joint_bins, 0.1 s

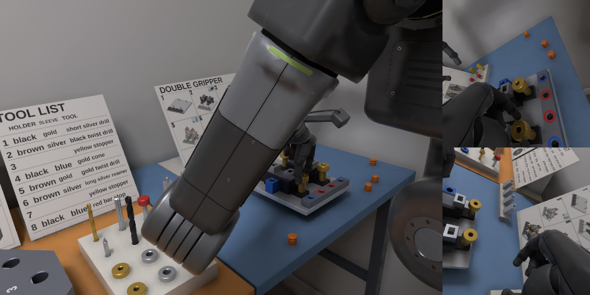R joints 50 27 -41 74 75 -78 -49, 535 -137 152, 0 0 -100, 25 97 0, 21, tips 15 22 124, 15 73 125, 6 44 74, -10 40 66, -22 39 60. L joints 22 24 -52 119 31 -73 4, 326 -8 96, 1 -1 -100, -53 85 -1, 18, tips 14 -24 124, 17 -70 126, 7 -45 70, -10 -42 62, -21 -40 56. Torso joints 396. Base. Camera -187 456 425, 84 -42 -36, -46 -88 -4

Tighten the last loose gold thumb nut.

128 128 128 128 128 128 128 56 128 128 128 128 128 128 128 128 128 128 128 128 128 128 128 128 128 128 128 128 128 128 5 127 120 126 129 135 126 128 128 128 128 128 128 128 128 128 128 128 128 128
